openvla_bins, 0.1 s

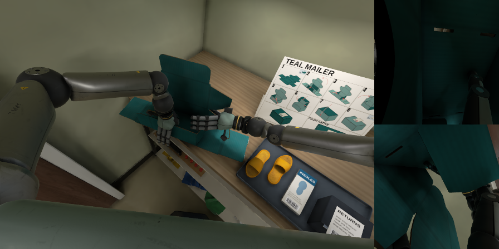R 62 -42 703, -90 -22 38, -44 44 -79, 126, tips 0 -80 142, 23 80 144, 0 80 143, -23 80 143. L -81 24 775, 3 45 89, 41 -82 40, 126, tips 0 76 145, 23 -74 146, 0 -74 147, -23 -74 147. Base. Head 6 54. Camera 1480, 0 -58 -81

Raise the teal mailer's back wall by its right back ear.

129 127 128 128 128 128 255 128 128 128 128 128 128 128 128 128 128 128 128 128 128 128 128 128 128 237 128 128 128 128 128 128 128 128 128 128 128 128 128 128 128 128 128
